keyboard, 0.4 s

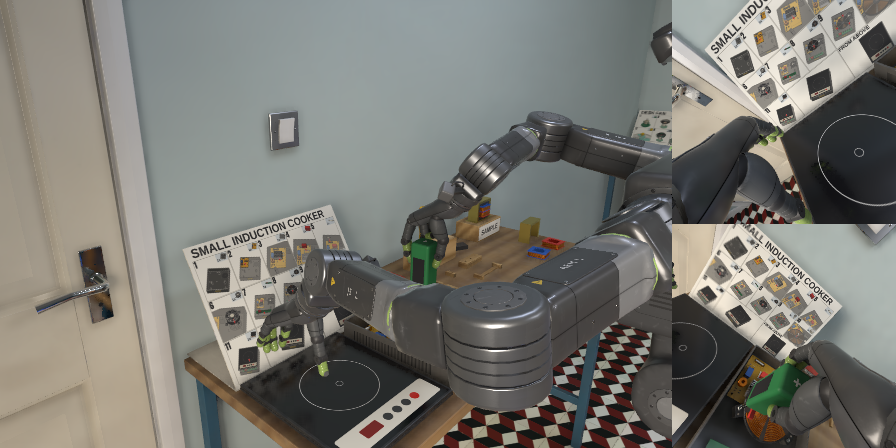R 170 389 926, -2 100 -2, -75 0 66, 36, tips 15 20 124, 24 71 125, 6 71 125, -10 43 56, -22 42 51. L -71 493 750, 0 100 0, 70 0 -71, 96, tips 15 12 123, 21 -106 124, 4 -106 125, -13 -107 122, -28 -104 102. Base. Camera 627, -1 32 95, 100 2 0

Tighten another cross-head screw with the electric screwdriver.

R> f5 w1 k1 x15
